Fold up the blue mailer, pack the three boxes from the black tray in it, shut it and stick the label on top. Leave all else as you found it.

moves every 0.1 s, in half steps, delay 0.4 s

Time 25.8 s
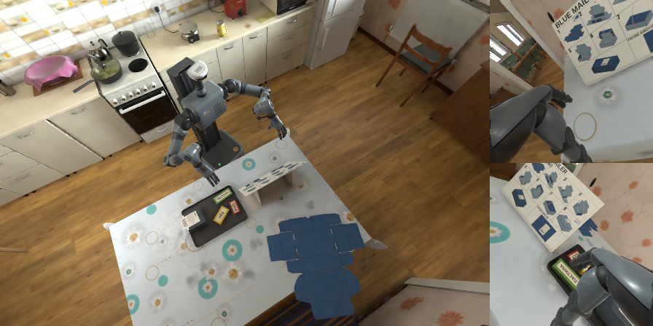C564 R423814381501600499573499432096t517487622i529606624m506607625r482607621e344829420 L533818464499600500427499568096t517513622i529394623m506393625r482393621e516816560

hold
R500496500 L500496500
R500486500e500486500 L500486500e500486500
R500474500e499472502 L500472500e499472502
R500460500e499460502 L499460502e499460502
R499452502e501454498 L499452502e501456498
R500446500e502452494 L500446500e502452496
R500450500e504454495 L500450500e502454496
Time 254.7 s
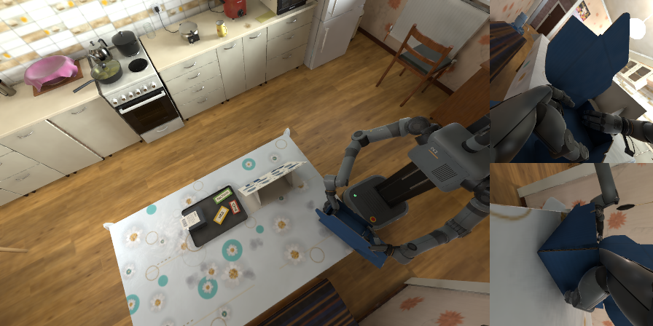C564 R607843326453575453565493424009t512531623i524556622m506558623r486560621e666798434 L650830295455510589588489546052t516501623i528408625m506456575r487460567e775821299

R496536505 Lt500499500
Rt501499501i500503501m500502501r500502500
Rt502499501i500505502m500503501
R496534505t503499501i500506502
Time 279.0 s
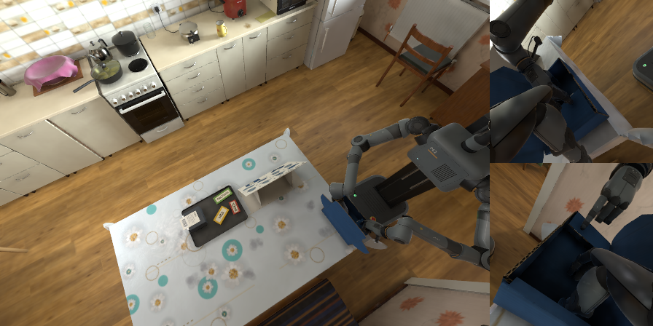C564 R625844327493600496546500411046t517516624i526579624m506578624r485579621e662794423 L657826295495597474553481417068t517513622i529399624m506456575r487460567e753778259

Lm500498515r500501508
Lm500480538r500495531
Li500498499m500450545r498464552
Lm500442531r495436543
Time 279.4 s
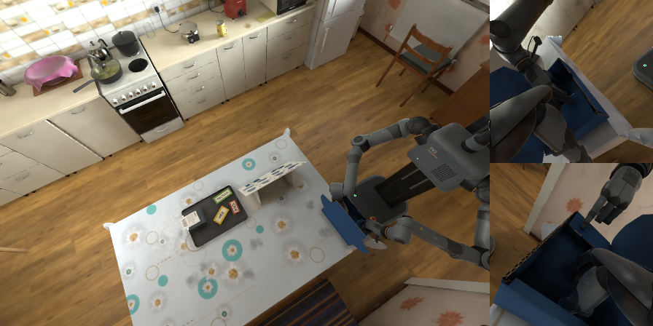C564 R625844327493600496546500411046t517516624i526578625m506578624r485579621e662794423 L657826295495597475553481417068t517513622i528400625m506456575r487460567e754778259

Lm500463511r495441521
Lm500482500r497472503
Lm500489499r499488498
Rt500500501i500504501 Lm500490499
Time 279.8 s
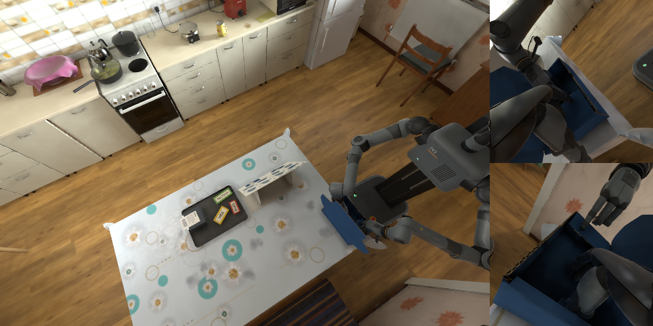C564 R625844327493600495546499411047t517515623i526578625m506578624r485579621e662795423 L657826295495597474553481417080t517513622i529395624m506437614r487454601e754778259

Lm500495500
Lm500500501
Lm500502501
Lm500502500
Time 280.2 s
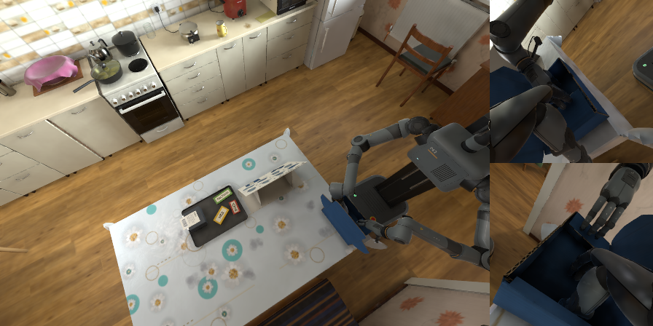C564 R625844327493600495546499411047t517515623i526578625m506578624r485579621e662795423 L657826295495597474553481417096t517513622i529394623m506396624r482398622e754778259

Ri500505500
Li500502500m500501500
Li500503501
Rt500500499 Li499505502
Li499507502
Li499506501
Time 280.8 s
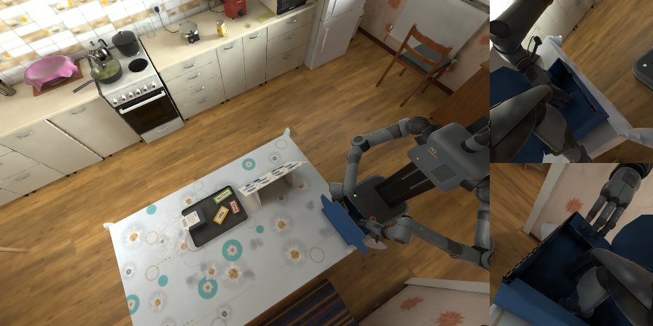C564 R625844327493600495546499411046t517515624i526578625m506578624r485578621e662795423 L657826295495597474553481417096t517513622i529394623m506393624r482393621e754778259

hold
L496506498t500498501i500502501m500502500r500502500
L492516503499498497500m500503500r500503500
L488524508497498497500t500497501i500499501m500504500r500504500
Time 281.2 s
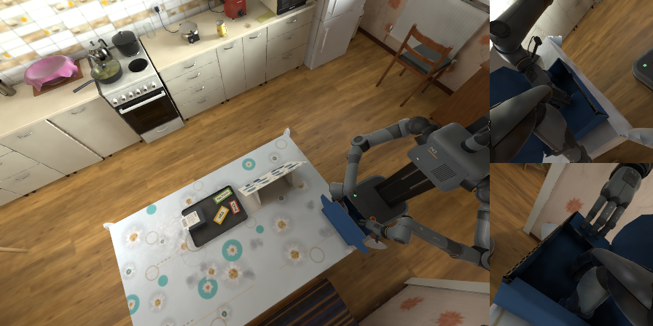C564 R625844327493600495546499411047t517515623i526578625m506578624r485579621e662795423 L657826296495597475553481417096t517513622i529400625m506393625r482393621e754778259

L491520507t500496501i500499500m500501500r500503500
Rt500500501 L494514504499500497500t500490502i500505500m500502500r500505500
L495512502t500480504i499512501m500506501
L495512502t500480503i499513500m500507500r500505500
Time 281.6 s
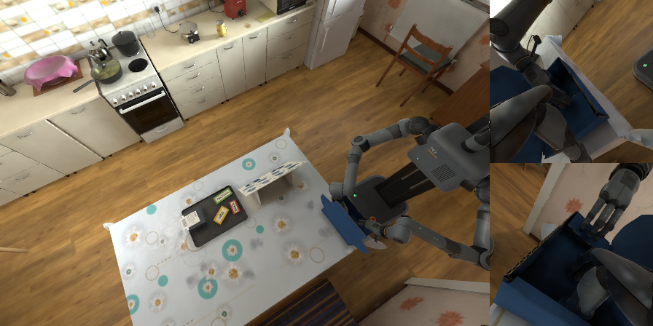C564 R625844327493600495546499411047t517515623i526578625m506578624r485578621e662795423 L656828296496597474553480418096t517512622i528402626m506395625r482396621e753778259

L496512500497500497500t500474501i499517500m500510500
L496512500t500484500i499512500m500506500r500505500
L495510502t501485498i499511499m500506500r501506500
Rt500499500 L494510504t501488498i500508499m500504500
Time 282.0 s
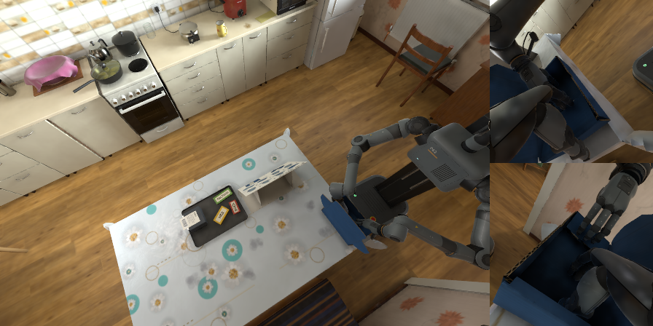C564 R625844327493600495546499411046t517515624i526578625m506578624r485579621e662795423 L655830298497596474553479418078t517497626i528407626m506400625r483401621e751780260

L493510506t501490499i500505500m500502500
L493512506501500498500t501487496i499509498m500507499r501506500
L493514506t501490497i500506499r501509500
L493516506504500500500t501487496i500507498
